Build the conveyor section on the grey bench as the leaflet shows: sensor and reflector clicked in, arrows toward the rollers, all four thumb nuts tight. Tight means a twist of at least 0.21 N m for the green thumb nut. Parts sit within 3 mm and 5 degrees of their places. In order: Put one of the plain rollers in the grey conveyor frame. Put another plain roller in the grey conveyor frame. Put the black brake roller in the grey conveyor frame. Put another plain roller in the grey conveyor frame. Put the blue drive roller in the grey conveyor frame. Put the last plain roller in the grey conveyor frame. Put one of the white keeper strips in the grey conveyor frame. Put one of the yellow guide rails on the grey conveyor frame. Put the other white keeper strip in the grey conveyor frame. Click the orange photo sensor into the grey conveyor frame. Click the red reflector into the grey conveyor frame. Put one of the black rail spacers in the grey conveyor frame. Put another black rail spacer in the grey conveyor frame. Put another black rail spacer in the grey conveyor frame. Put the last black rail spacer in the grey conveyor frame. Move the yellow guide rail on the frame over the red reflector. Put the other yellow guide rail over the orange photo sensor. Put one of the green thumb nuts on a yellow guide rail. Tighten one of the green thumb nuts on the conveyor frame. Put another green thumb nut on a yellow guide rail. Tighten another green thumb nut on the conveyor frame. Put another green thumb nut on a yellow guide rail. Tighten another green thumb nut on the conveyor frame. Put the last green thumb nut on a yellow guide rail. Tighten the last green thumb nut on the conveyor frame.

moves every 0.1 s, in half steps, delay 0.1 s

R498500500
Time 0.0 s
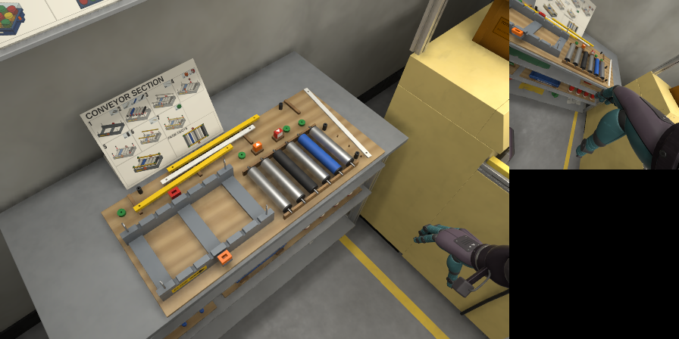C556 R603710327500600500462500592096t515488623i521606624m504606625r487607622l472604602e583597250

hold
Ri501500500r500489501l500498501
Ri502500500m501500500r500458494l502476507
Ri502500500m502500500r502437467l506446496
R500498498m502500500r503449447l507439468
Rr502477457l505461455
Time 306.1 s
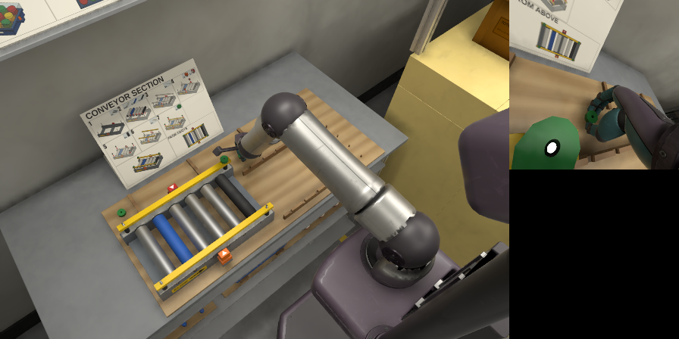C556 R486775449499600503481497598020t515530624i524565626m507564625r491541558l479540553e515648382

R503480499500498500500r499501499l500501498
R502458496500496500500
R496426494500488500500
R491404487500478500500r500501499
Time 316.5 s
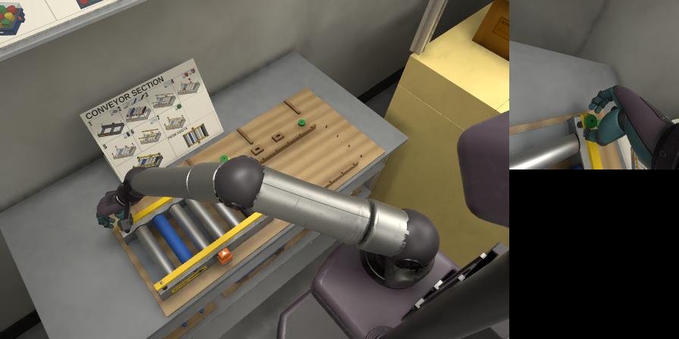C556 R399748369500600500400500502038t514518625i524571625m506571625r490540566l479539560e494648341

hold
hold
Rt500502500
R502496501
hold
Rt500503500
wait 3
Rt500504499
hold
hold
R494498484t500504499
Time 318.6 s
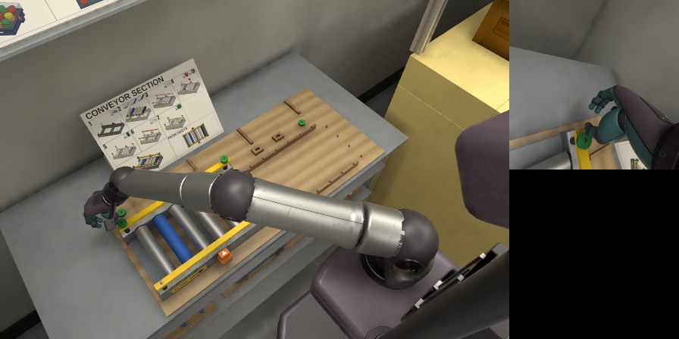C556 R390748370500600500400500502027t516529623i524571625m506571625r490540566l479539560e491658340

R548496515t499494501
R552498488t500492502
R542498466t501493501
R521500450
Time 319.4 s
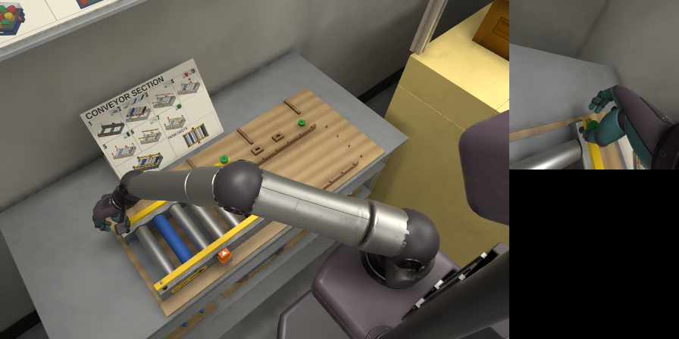C556 R396748365500600500400500502040t516516625i524571625m506571625r490540566l479539560e493649340

R451498535t501506499
R484498554t499505500
R517498558t497503500e504512530
R546498539t497501500e511466514
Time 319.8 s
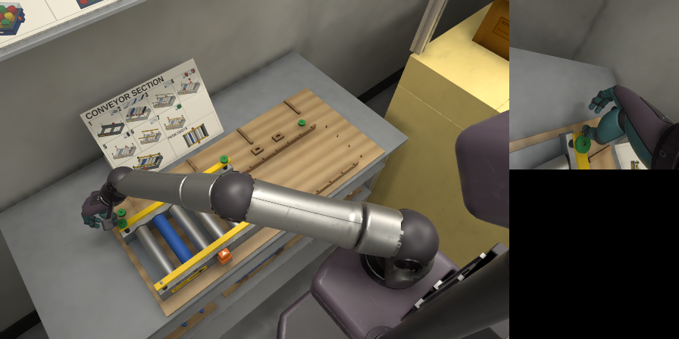C556 R389748370500600500400500502033t518523624i524571625m506571625r490540566l479539560e491660341

R560496512
R558498485t498497500
R546498462
R521500448t501495500
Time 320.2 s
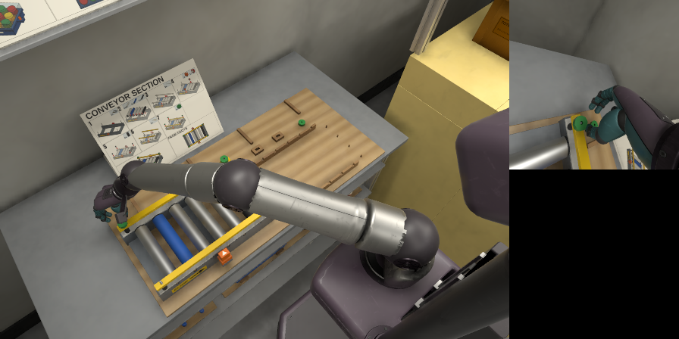C556 R396748373500600500400500502030t512526624i524571625m506571625r490540566l479539560e493652343

R495498443t504496500
R467498452t506498500
R448498470t507502500
R442498502t505507500
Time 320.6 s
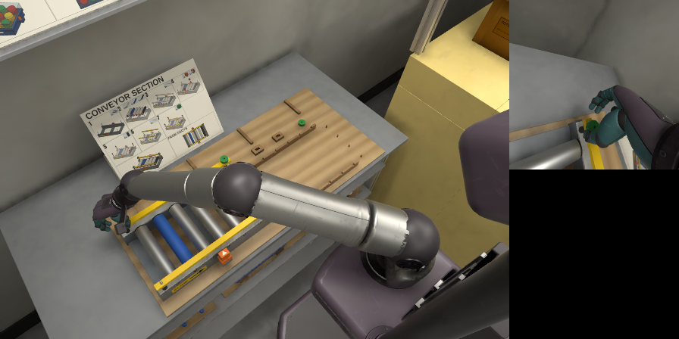C556 R396748366500600500400500502041t514515624i524571625m506571625r490540566l479539560e493650339

R449498534t502509500
R484498554t499507500
R517498558t498503500
R546496539t497500500
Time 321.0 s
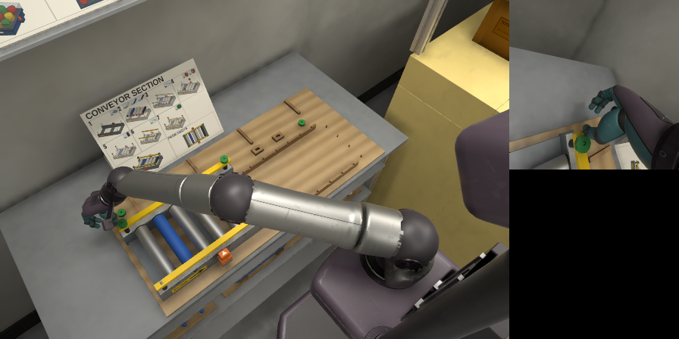C556 R389749370500600500400500502032t518524624i524571625m506571625r490540566l479539560e491660340

R559496511t498498500
R556498484
R546498462t500496500
R521498448
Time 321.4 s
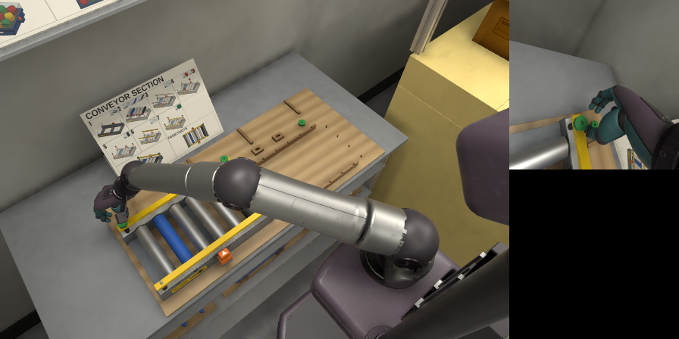C556 R396748373500600500400500502032t513524624i524571625m506571625r490540566l479539560e493652343

R495498443t503497501e492500459
R467498452t506500501
R449498472
R443498505t504507499
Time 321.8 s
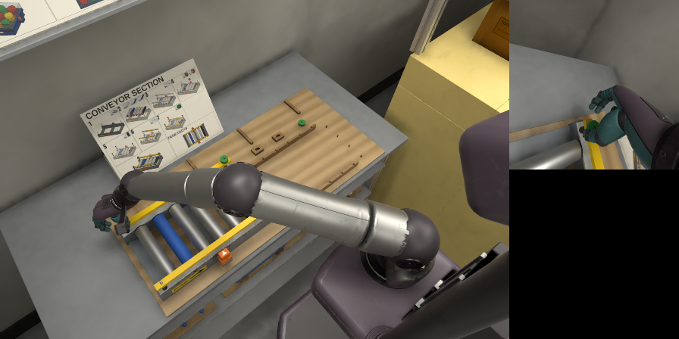C556 R396748365500600500400500502040t515516625i524571625m506571625r490540566l479539560e493649338

R451498535t501507499
R483498556t500505499
R517498558t498501500
R545496541t498499500
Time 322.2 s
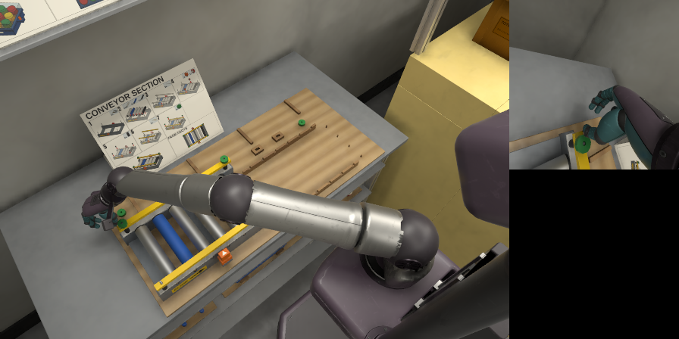C556 R389749370500600500400500502032t517524624i524571625m506571625r490540566l479539560e491660340

R560496514t498498500
R557498482
R547498464t500498500
R538498465t501497501
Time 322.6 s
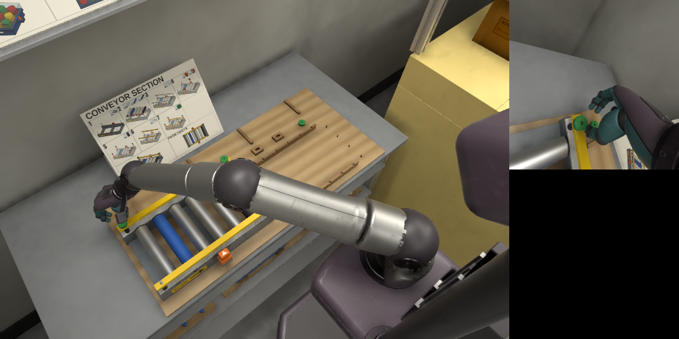C556 R396748373500600500400500502031t512525624i524571625m506571625r490540566l479539560e493653343

R531498475t503498501
R523498488t504500501
Rt501501500
hold
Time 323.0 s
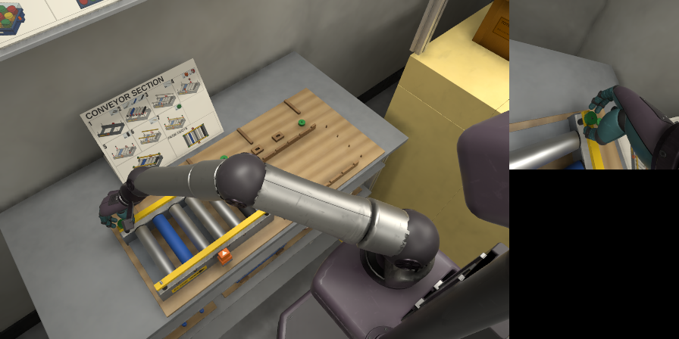C556 R401748369500600500400500502034t515522625i524571625m506571625r490540566l479539560e495646342

Rt500507499i500494500m500495500
Rt500503499i500498500m500499500
Rt501512498i499495499m500496499r500500498l500500498
Rt500503500i499500500m500496500r499500500l500501500
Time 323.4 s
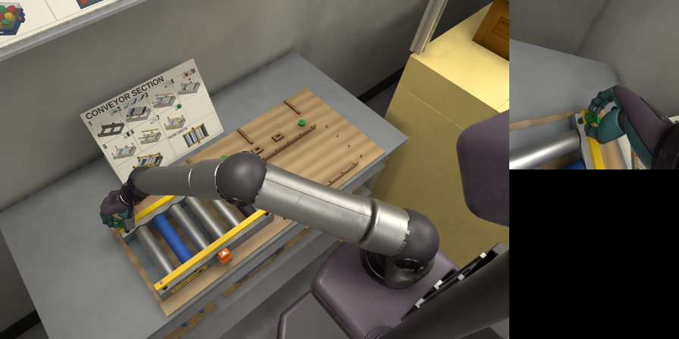C556 R401748369500600500400500502027t515526624i524568625m506568625r490540566l479539560e495646342

Rr500500501l500500501
Rt499495501i500501500m500500501r500500501l500500501
Rt500508498i500495499m500497499r500500499l500500499
Rt501517495i499491498m500493497r500500497l501500497
Rt502521493i499489497m500491496r500500497
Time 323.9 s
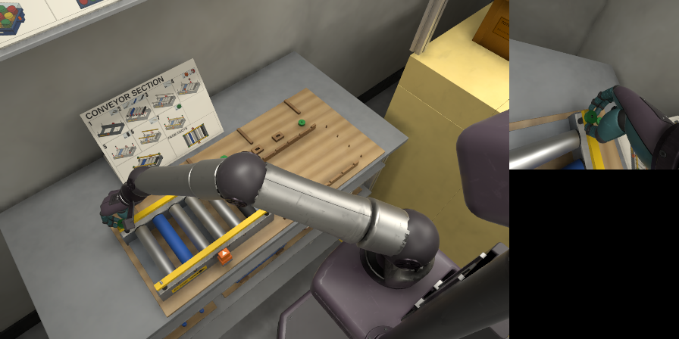C556 R401748369500600500400500502023t515529624i523568625m506566625r490540566l479539560e495646342

Rr500500497l501500497
Rt502520493i499488497m500490496r500500497
R503498499r500500497l500500498
Rt502521493i498487497r500500497l500500498
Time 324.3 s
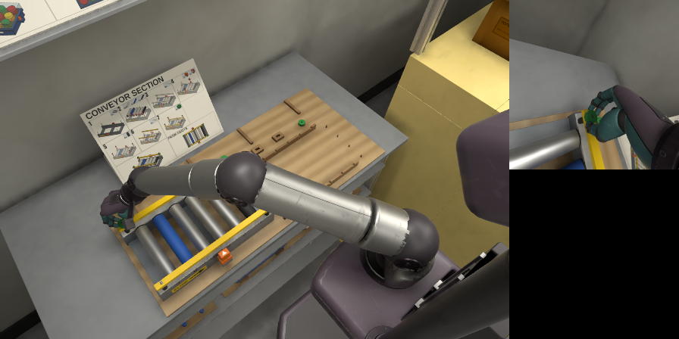C556 R401748369500600500400500502019t515532623i524566625m506564624r490540561l479539556e495646342

Rt502522492l500500498
Rm499490496r500501497l500501498
Rt503523492i498487496l500501498
Rt503523491
Rt503524491r500501499l500501499
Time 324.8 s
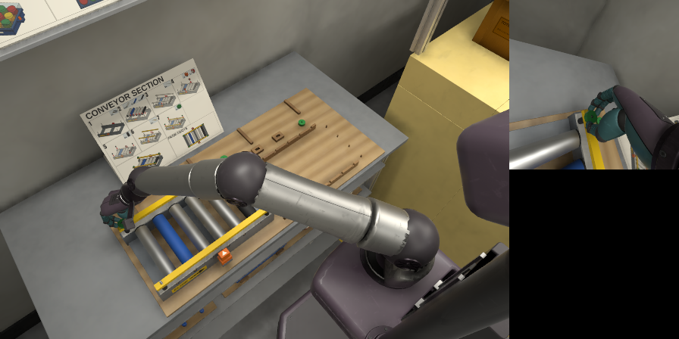C556 R401748369500600500400500502018t515532624i523566625m506564624r490541558l479540552e495646342

Ri498486496m500489496l500501499
Rt503525490r499501499
Ri499486495r499501499l500501499
hold
R503500497
Re495506491
hold
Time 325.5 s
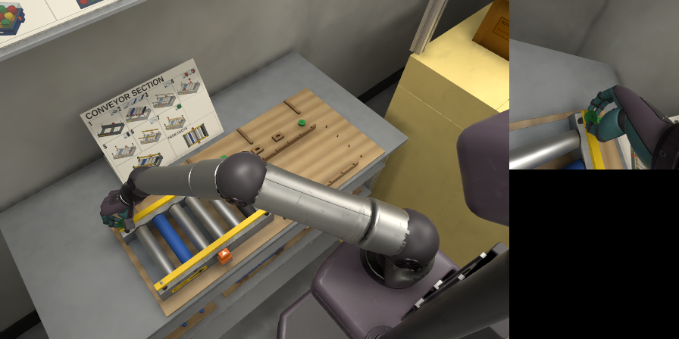C556 R401748369500600500400500502018t515532624i524566625m506564625r490542556l478542551e495646342

hold
hold
R503500497500512500500
R505500498500532500500
